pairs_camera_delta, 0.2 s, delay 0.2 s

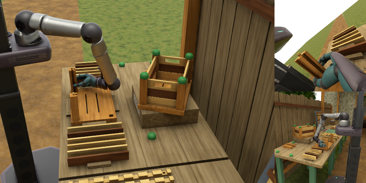R -355 -51 1847, -95 29 -7, -22 -49 84, 49, tips 15 15 124, 24 78 126, 6 79 125, -10 41 66, -21 39 59. Base. Camera 977, 1 -86 -51

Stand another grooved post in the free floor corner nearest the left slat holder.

position x=+60 y=-25 z=+5 rotation rx=+1.1 ry=+2.9 rz=-4.9 grip=-1 thumb thumb_x=+0 thumb_y=+0 thumb_z=+0 index index_x=+0 index_y=+0 index_z=+0 middle middle_x=+0 middle_y=+1 middle_z=+0 ring ring_x=+0 ring_y=-1 ring_z=+0 little little_x=+0 little_y=+0 little_z=+0 | base forward=+0 left=+0 turn_left=+0.0
